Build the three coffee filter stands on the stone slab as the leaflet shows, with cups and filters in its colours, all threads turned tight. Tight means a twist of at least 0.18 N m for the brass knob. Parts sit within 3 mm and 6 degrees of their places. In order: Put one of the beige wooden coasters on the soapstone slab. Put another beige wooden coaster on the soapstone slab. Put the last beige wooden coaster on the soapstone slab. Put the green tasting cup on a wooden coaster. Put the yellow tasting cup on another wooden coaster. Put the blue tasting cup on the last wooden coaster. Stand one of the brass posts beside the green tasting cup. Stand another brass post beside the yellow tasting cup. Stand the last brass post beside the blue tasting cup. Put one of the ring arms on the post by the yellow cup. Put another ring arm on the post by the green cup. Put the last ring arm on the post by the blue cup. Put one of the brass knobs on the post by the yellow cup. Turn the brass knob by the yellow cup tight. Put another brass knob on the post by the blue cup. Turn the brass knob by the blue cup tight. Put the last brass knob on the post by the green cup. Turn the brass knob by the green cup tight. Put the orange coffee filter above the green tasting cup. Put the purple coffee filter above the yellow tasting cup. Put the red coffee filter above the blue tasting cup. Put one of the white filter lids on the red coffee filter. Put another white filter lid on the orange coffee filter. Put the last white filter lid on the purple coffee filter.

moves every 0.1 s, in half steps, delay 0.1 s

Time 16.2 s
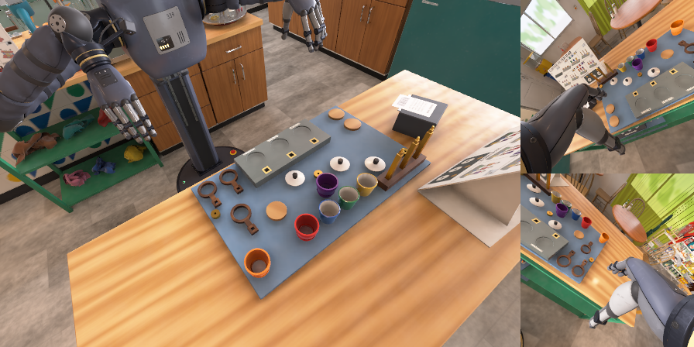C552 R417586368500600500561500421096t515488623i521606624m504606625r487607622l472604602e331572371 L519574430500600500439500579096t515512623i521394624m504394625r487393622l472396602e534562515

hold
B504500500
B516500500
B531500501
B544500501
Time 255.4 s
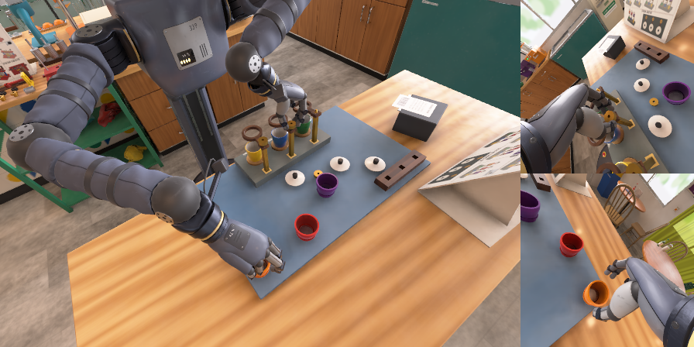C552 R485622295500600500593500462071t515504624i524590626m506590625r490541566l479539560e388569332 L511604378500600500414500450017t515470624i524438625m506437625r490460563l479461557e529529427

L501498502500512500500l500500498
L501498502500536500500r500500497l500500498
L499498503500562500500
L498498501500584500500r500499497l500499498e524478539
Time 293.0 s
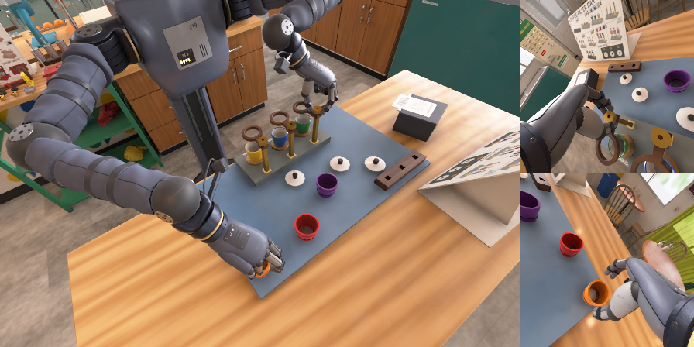C552 R485622295500600500593500462071t515504624i524590626m506590625r490541566l479539560e388569332 L530604391501600500401501517018t515471624i524438625m506437626r490460559l479460554e554546458

L501502502498526501500t501485496i499507498m500508497l500499498
L501502502501552502500t501484496e511496549
L501502502501578502500r499499498l500499499
L501502502500594500500l500499499
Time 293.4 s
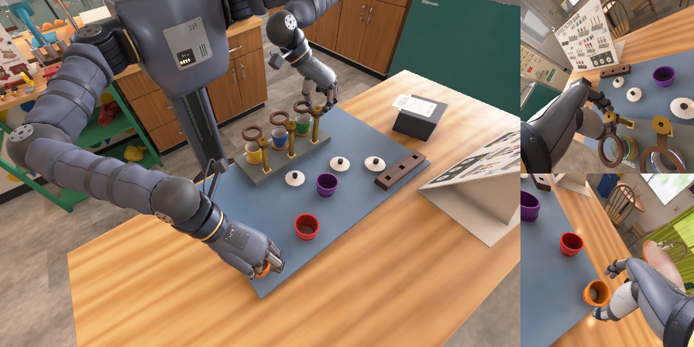C552 R485622295500600500593500463071t515504624i524590626m506590625r490541566l479539560e388569332 L530604391500600501409500542018t516470625i524438625m507438625r490459557l479459552e556546464

L502502503500602500500e515518604
L502502503498604501500t499485495r500498499
L501502502498596501500e501512575
L501502502498588501500
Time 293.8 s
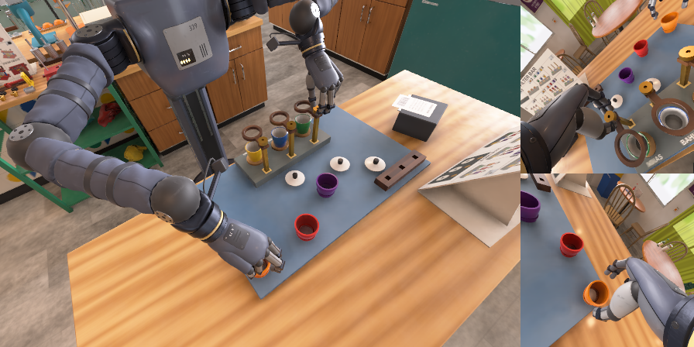C552 R485622295500600500593500462071t515504624i524590626m506590625r490541566l479539560e388569332 L530604392500600501470499595018t516470624i524438625m507438625r490457556l478458551e558549487

L502502499498582501500e499504535
L502502499498580501500
L503502501498578501500
L503502501499580503500e505534484
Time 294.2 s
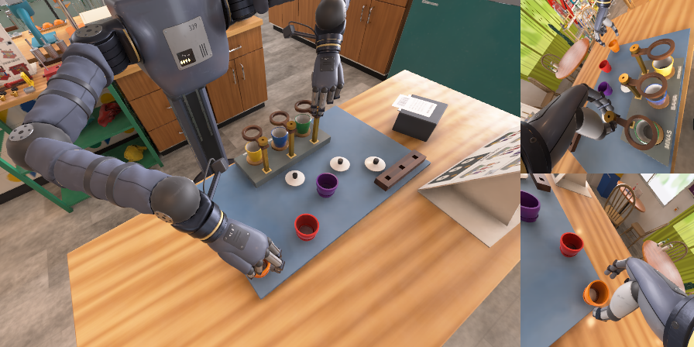C552 R485622295500600500593500462071t515504624i524590626m506590625r490541566l479539560e388569332 L530604392501600500529500596018t515470624i524438625m507438625r490457556l478458551e558551491

L503502501501584502500
L502502499500590500500
L502502499500596500500
L502502499501594502500
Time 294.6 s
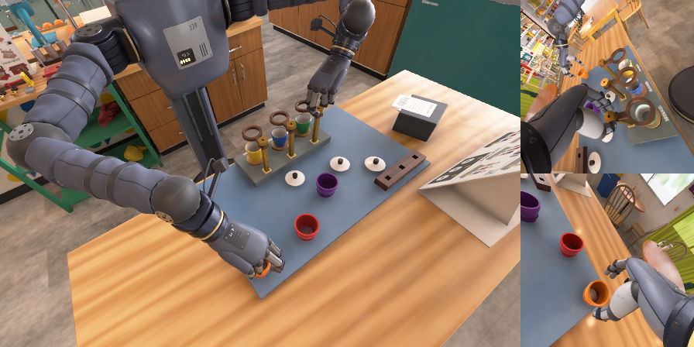C552 R485622295500600500593500462071t515504624i524590626m506590625r490541566l479539560e388569332 L531604392501600500582499557018t515470624i524438625m507438625r490457556l478458551e559557481

L499502498501580502500
L499502498500556500500t499492498i499504499m500504499
Lt500499500i500501500m500501500
L501502502500494500500t500501500i500499500m500499500
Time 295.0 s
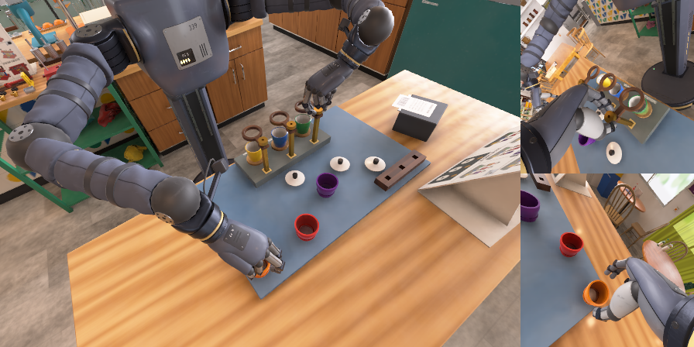C552 R485622295500600500593500462071t515504624i524590626m506590625r490541566l479539560e388569332 L531604391500600500598500520018t515471624i524438625m507437626r490457556l478458551e558559471

L501502502500464500500t500502500i500497500m500497500
L501502502502436499500t500503500i500496500m500496500
L501500502500414500500t500507500i500493500m500492500r500501502l500501501e504488569
L499498503500406500500i500493500m500492500r500502504l501502503
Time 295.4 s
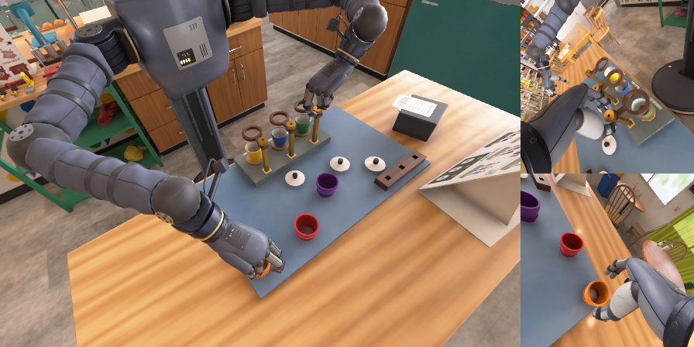C552 R485622295500600500593500463071t515504624i524590626m506590625r490541566l479539560e388569332 L531604391501600501586499552025t515474625i524434625m507434626r490457556l478458551e559559477

L498498501498410501500r500503505l501502505
L497498499497414499500i500497500r500501506l500501503e497476548
L497498499500418500500
L497498499500420500500r500500504l500500502
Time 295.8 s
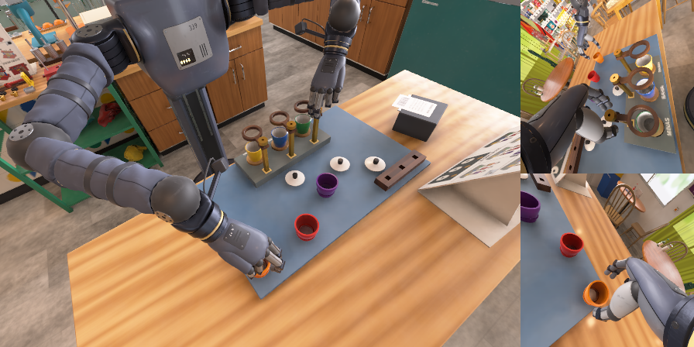C552 R485622295500600500593500463071t515504624i524590626m506590625r490541566l479539560e388569332 L531604392501600500535499594037t515479625i524428625m507427626r490459562l478460555e559555490

L498500501500418500500r500500502
L500500500498414501500r500500502
L499500498500410500500r500500502l500500502
L499500498500404500500
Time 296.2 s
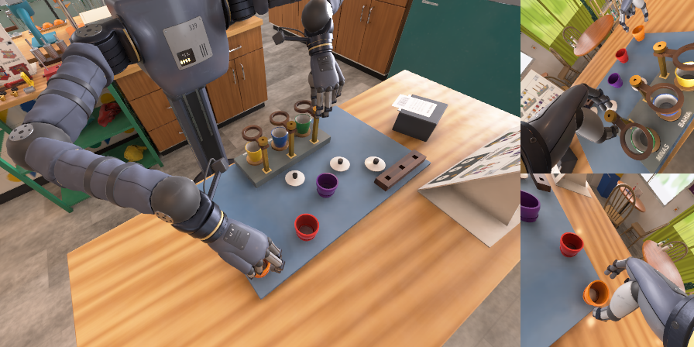C552 R485622295500600500593500462071t515504624i524590626m506590625r490541566l479539560e388569332 L530604392499600500474500596038t515480625i524427625m507427626r490459565l478461557e558552490

L498500497499400498500
L498500497502398499500l501500501
L501498497502400499500t500494500i500505500m500506500e482484393
L502500499502416499500t500487500i500512500m500513500
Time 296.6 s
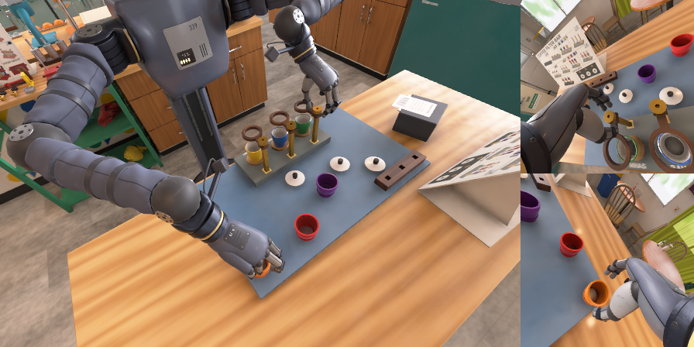C552 R485622295500600500593500462071t515504624i524590626m506590625r490541566l479539560e388569332 L530604391499600499415500553038t515480625i524427625m507427626r490459566l479461559e558551473

L500500500502436499500i500512500m500513500e482488435
L498500501502464499500t500498499i500501500m499502499
Lt500494498i499501499m499503498r500500498l500500499
Lt501488496i499503498m499505496r500500497l500500497
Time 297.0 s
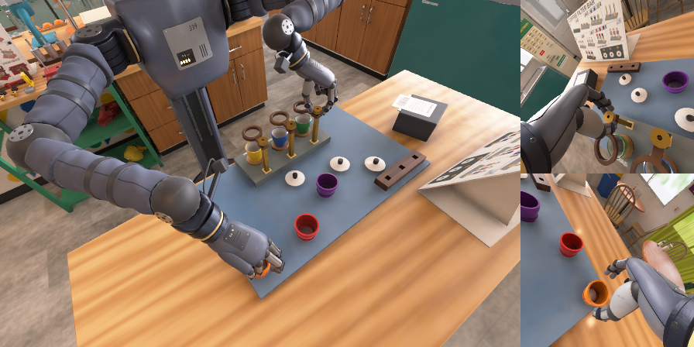C552 R485622295500600500593500462071t515504624i524590626m506590625r490541566l479539560e388569332 L530604391500600499401501517021t515472625i524436626m506435626r490459566l479461559e555548459

Lt501486496i499506498m500507497
Lm500508497r500500497
L500498500503506501500t501490498m500507498r500500497l501499498
L501498502503528501500t500493498i500503499m500506498l501499498
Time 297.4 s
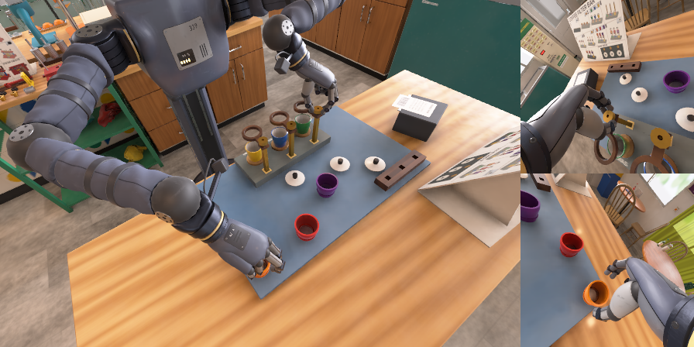C552 R485622295500600500593500462071t515504624i524590626m506590625r490541566l479539560e388569332 L530604391500600500402500518018t515469624i523438625m506436625r490460563l479461556e555548459

L500498504501554502500r500500497l501499498e515498556
L500498504499578503500t500491498l500500498
L502498503498596501500r500500497l500500498e516508599
L502498503498602501500t499489497l500500498
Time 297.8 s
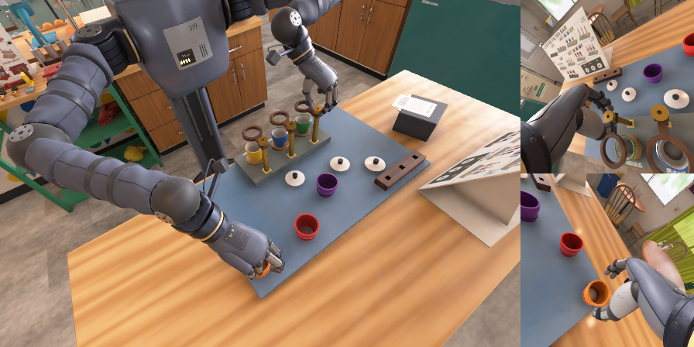C552 R485622295500600500593500463071t515504624i524590626m506590625r490541566l479539560e388569332 L530604391499600501420499559018t516470624i524438624m506436625r490460560l479460553e557548469

L501498502498602501500t499488496i499504499m500507497r500499497
L500498500498596501500t499487496i499505499l500499499e501506575
L500498500498588501500
L502498499498584501500r499499499l500499499
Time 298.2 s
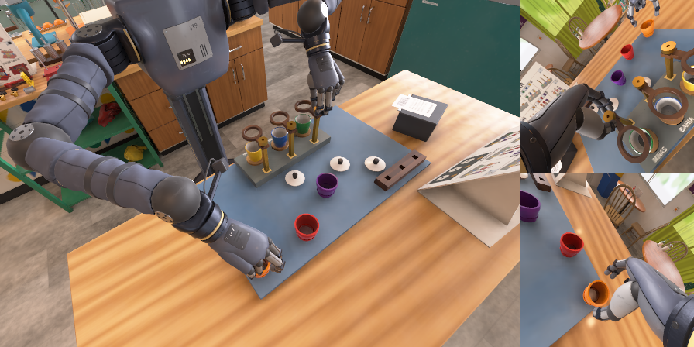C552 R485622295500600500593500462071t515504624i524590626m506590625r490541566l479539560e388569332 L530604392500600502488498599017t516469624i524438625m507436625r490459557l479459552e558551490

L502498499498582501500
L503498501499580503500
L502498499499584503500e504534479
L502498499499588503500
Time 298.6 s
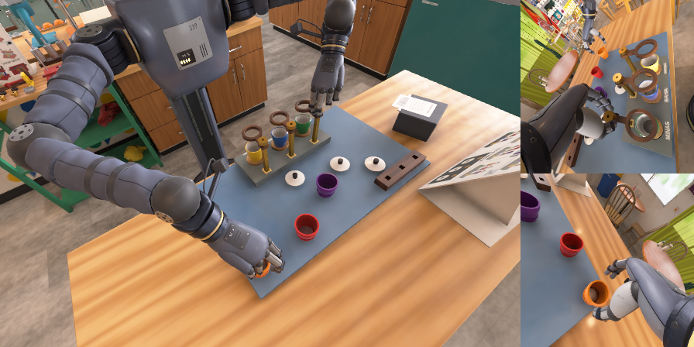C552 R485622295500600500593500462071t515504624i524590626m506590625r490541566l479539560e388569332 L531604392501600501540499592017t516469624i524438625m507436625r490458556l478458551e558553491

L502498499499594503500
L500498500500598500500
L497498499500588500500
L499498498501572502500t499489497m499507498r500499500
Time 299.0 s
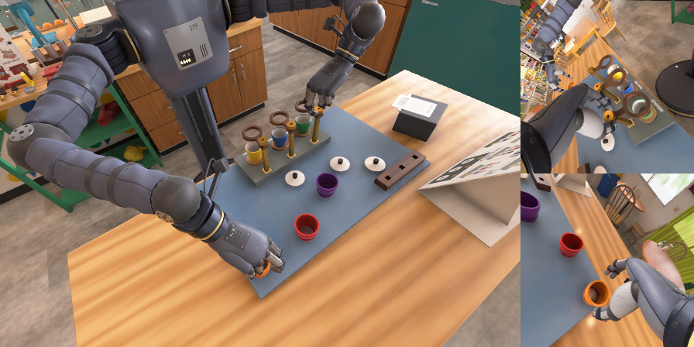C552 R485622295500600500593500462071t515504624i524590626m506590625r490541566l479539560e388569332 L531604392500600500590500544017t516469624i524438625m507436625r490458556l478458551e559560479

L500498500501542502500t499496499i500502499m500503499
L498498501500512500500t500501500i500499500m500499500r500501500
L499498503501480497500t500502500i500498500m500498500r500501500
L501498502502452499500t500503500i500497500m500497500e506490540
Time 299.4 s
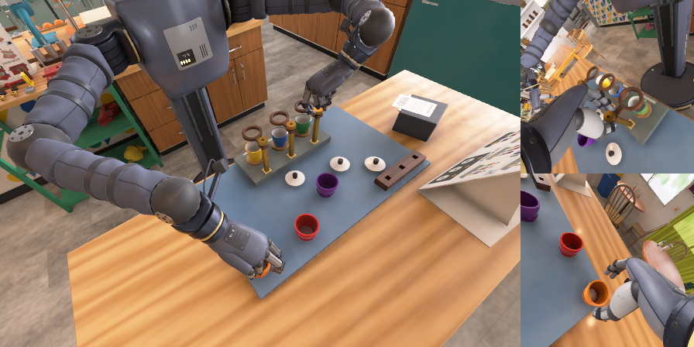C552 R485622295500600500593500462071t515504624i524590626m506590625r490541566l479539560e388569332 L531604391500600500597500523020t516471624i524437625m507435626r490458556l478458551e558561471

L501498502500428500500t500504500i500496500m500496500
L498500501499410498500t500507500i500493501m500493500r500500503l500501503
L497500502499404498500i500493501r500501504e500480569
L498498501500408500500t499504500l501502506
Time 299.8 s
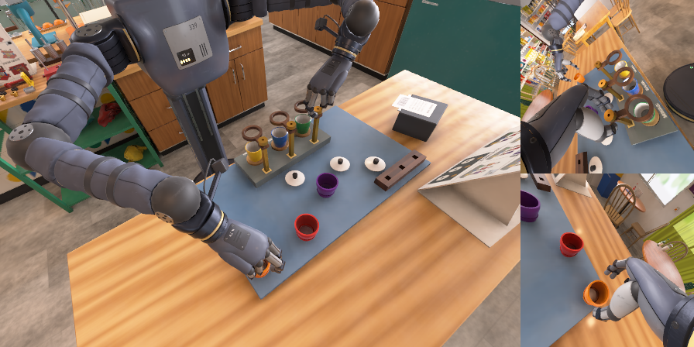C552 R485622295500600500593500463071t515504624i524590626m506590625r490541566l479539560e388568332 L531604392500600501570499572031t516476624i524431625m507429626r490459558l478459552e559559483

L498498501500412500500r500501506l501501504
L497500499500416500500l500500503
L497500499499418498500r500500504l500500502
L498500501499416498500r500500502l500500502
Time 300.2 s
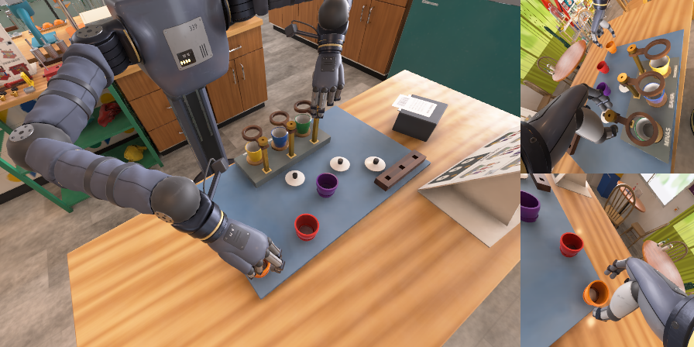C552 R485622295500600500593500462071t515504624i524590626m506590625r490541566l479539560e388569332 L530604392500600501512499599037t515479624i524428626m507427626r490460564l478460557e559555491

L500500500500412500500
L499500498500406500500r500500501
L498500497499402498500l500501501
L498500497501398497500
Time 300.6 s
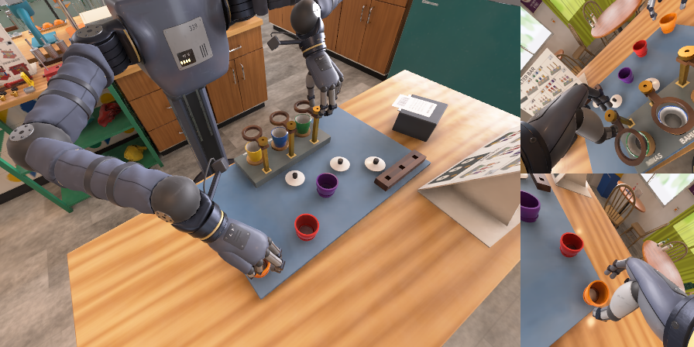C552 R485622295500600500593500462071t515504624i524590626m506590625r490541566l479539560e388569332 L530604392499600500447499585037t515479624i524428626m507427626r490460566l478460559e559553485

L499500498502398499500t500499500i500503500m500502500e486486393
L499500498502410499500t500490500i500511500m500511500
L500500500503426498500t500488500i500513500m500513500e480478424
L501500502503454498500t500489500i500507499m500512499e482470451
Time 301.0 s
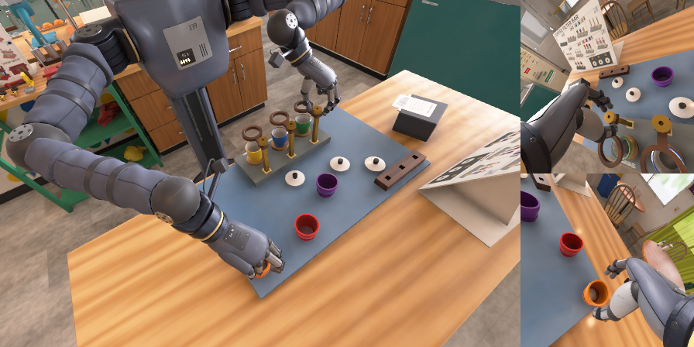C552 R485622295500600500593500462071t515504624i524590626m506590625r490541566l479539560e388568332 L530604391499600499405500531026t515474624i524434626m507433626r490460566l478461560e557551465

L500498500502482499500t500501500i500503499m500502499
Lt501495498i499503499m499503498r500500499l501500499
Lt501489496i499505499m499506497r500500497l501500497
Lt502484495i499506498m499507497
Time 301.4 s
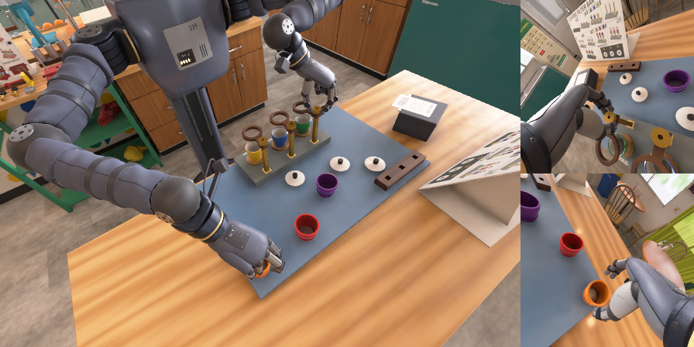C552 R485622295500600500593500463071t515504624i524590626m506590625r490541566l479539560e388569332 L530604391500600500402500517019t515472624i524439625m506436626r490460566l479461559e555547459

Lt501486496m500507497r500500497l501500497
Lt501486496i499507498m500508497r500500497l501499497
hold
Lr500500497l500500498
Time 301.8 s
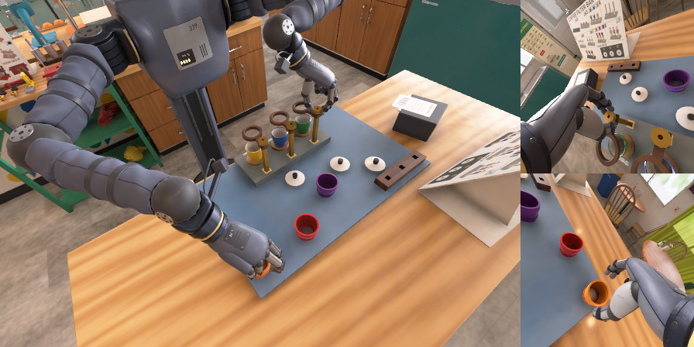C552 R485622295500600500593500462071t515504624i524590626m506590625r490541566l479539560e388569332 L530604391500600501402500517017t515470624i524440625m506437625r490460561l479461555e554548459

L501498502500518500500r500500497l500500498
L499498503500542500500
L500498504500568500500
L500498504499588503500r500499498l500499498e518506593
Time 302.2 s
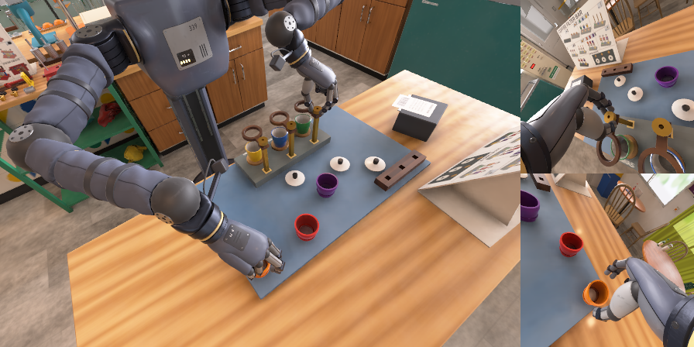C552 R485622295500600500593500462071t515504624i524590626m506590625r490541566l479539560e388569332 L530604391500600501408500538017t515471624i524440625m506437625r490460559l479460553e556548463

L500500504499600503500
L501498502498602501500
L501498502498598501500t499486496r499499499l500499499e502512581
L501500502498590501500
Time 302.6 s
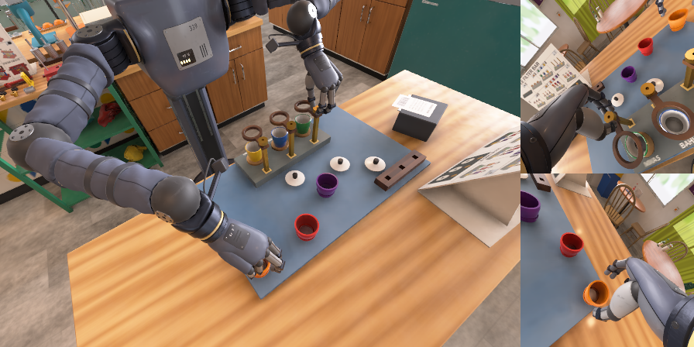C552 R485622295500600500593500462071t515504624i524590626m506590625r490541566l479539560e388569332 L530604392500600501457499590017t516471624i524440625m506437625r490459557l479459551e559551483

L500498500498584501500e498500542
L502498499499582503500i499506498r500498499
L502498499499580503500
L502498499499580503500
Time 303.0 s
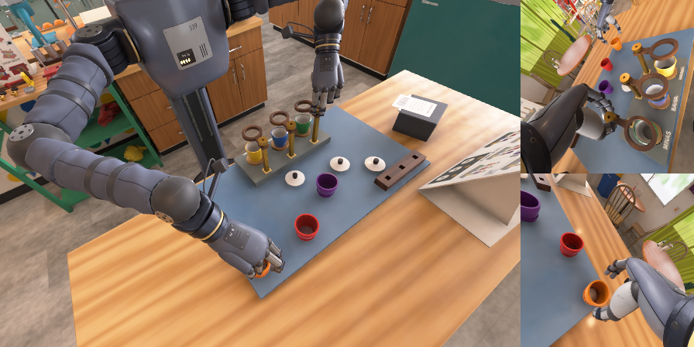C552 R485622295500600500593500462071t515504624i524590626m506590625r490541566l479539560e388569332 L530604392500600501519499598017t516471624i524440625m506437625r490458556l478459551e558551491

L502498499498582501500e505540472
L502498499498588501500
L500500500501594502500
L500500500501594502500
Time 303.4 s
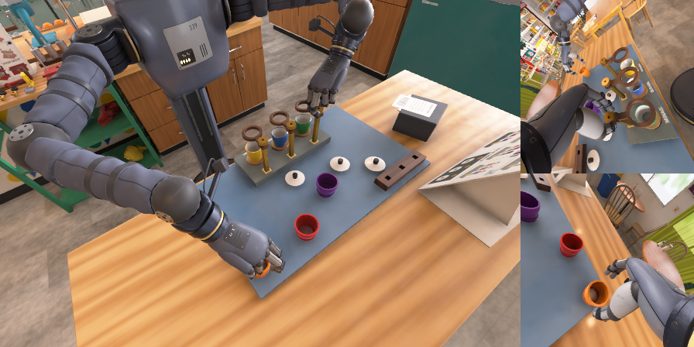C552 R485622295500600500593500462071t515504624i524590626m506590625r490541566l479539560e388569332 L531604392500600500573500568017t516471624i524440625m506437625r490457556l478459551e559558486

L499498498500580500500
L499498498500556500500t499491498i499503499m500505498
L498498501500526500500t500499500i500501500m500501500
L499498503500496500500t500501500i500499500m500499500
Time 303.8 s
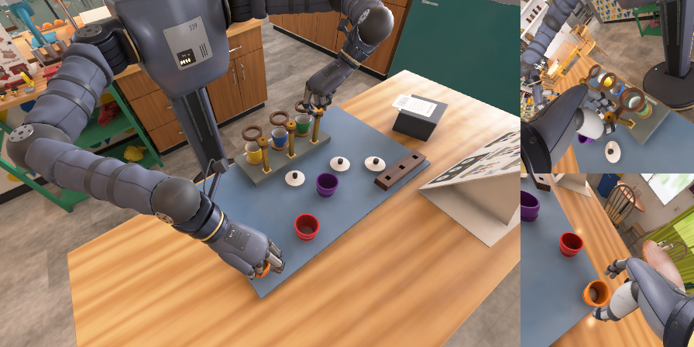C552 R485622295500600500593500462071t515504624i524590626m506590625r490541566l479539560e388569332 L531604391499600500597501523018t516471624i524440625m506437625r490457556l478459551e558561472

L501500502502466499500t500502500i500497500m500497500e506490531
L501500502502440499500t500503500i500496500m500496500
L499500503499418498500t500506500i500491500m500493500r500501501l500501501
L499500503499406498500t500507500i500490500m500493500r500501502
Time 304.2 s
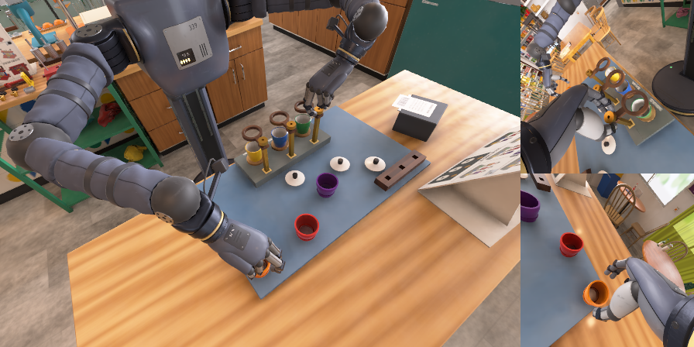C552 R485622295500600500593500463071t515504624i524590626m506590625r490541566l479539560e388568332 L531604392500600501585500552024t516474624i524436625m506433626r490457556l478459551e559560477

L498498501500406500500t499504500r500501505l500501504e498476563
L497498499500412500500r500501504l501501504
L497498499500416500500i499499500r500501507l501501506
L497500499498418501500
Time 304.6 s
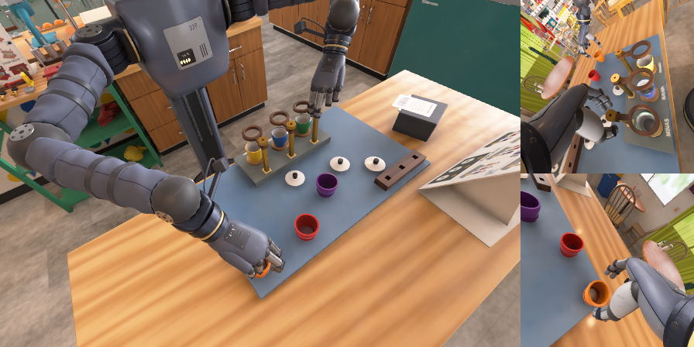C552 R485622295500600500593500463071t515504624i524590626m506590625r490541566l479539560e388569332 L531604392500600501533499594037t515479624i524427625m506427626r490459560l478460555e559556490

L498500501499416498500r500501505l500500504
L500500500500412500500r500500502l500500502
L499498498500408500500r500500501
L498498497502402499500
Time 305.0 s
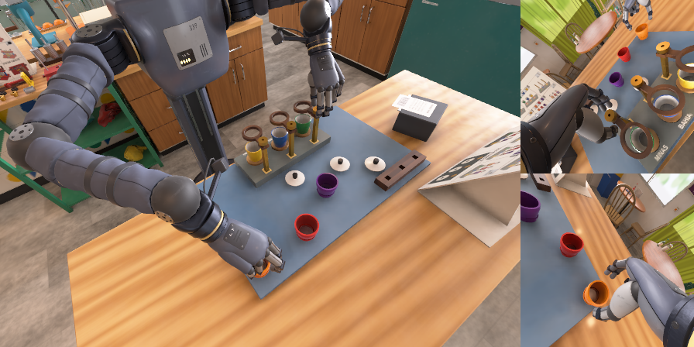C552 R485622295500600500593500462071t515504624i524590626m506590625r490541566l479539560e388569332 L530604392499600501461499592037t515479624i523427625m506427626r490460566l478461559e559553487

L500498496501398497500
L501500497501398497500
L502500499502404499500t500493500i500506500m500508500
L500500500502420499500t500488500i500512500m500513500e482486418
